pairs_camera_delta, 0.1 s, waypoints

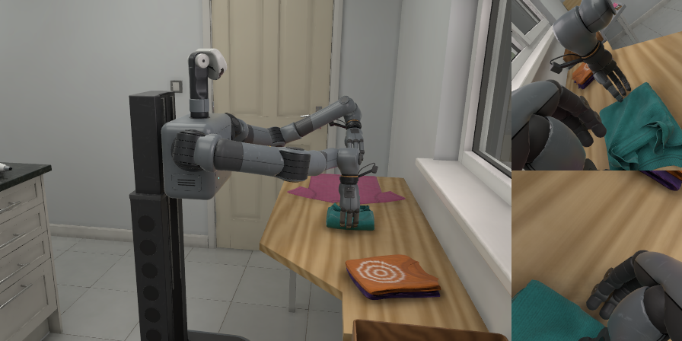R 342 173 1552, 8 74 66, -14 67 -73, 30, tips 17 23 124, 26 70 125, 6 70 124, -15 70 121. L 387 -42 1771, -1 100 8, 5 -8 100, 36, tips 16 -21 123, 26 -73 125, 6 -73 124, -15 -73 121. Base. Camera 614, 0 -97 -26

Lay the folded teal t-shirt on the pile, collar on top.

R: position x=-2 y=+9 z=+4 rotation rx=-0.1 ry=-0.4 rz=-0.1 grip=+1 thumb thumb_x=+0 thumb_y=+0 thumb_z=+0 index index_x=+0 index_y=+0 index_z=+0 middle middle_x=+0 middle_y=+1 middle_z=+0 ring ring_x=+0 ring_y=+1 ring_z=+0 | L: position x=+1 y=+0 z=+0 grip=-1 thumb thumb_x=+0 thumb_y=+0 thumb_z=+0 index index_x=+0 index_y=+1 index_z=+0 middle middle_x=+0 middle_y=+1 middle_z=+0 ring ring_x=+0 ring_y=+1 ring_z=+0
